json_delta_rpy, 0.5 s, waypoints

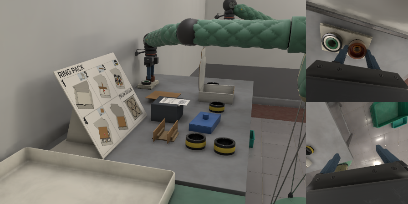R 626 -553 249, 0 0 -100, 0 -100 0, 110. L 971 -106 51, 0 0 -100, 14 -99 0, 52. Base. Camera 200 1559 457, 39 -87 -29, -91 -41 1

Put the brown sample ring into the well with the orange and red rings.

{"right": {"position": {"x": 0.1, "y": 0.0, "z": -0.1}, "rotation": {"roll": 0.0, "pitch": -0.1, "yaw": 0.0}}, "left": {"position": {"x": -0.5, "y": 0.4, "z": -12.1}, "grip": 0.40}, "base": {"forward": -0.1, "left": 0.1, "turn_left": 0.0}}
